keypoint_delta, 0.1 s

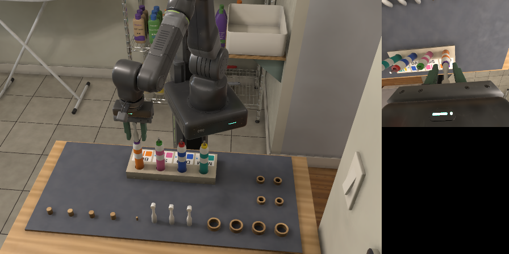R -171 851 946, 0 100 0, -99 0 11, 36. Base. Camera 1026, 0 65 76, 100 0 0

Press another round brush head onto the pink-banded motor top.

R502502469499500500499500500 B500500500
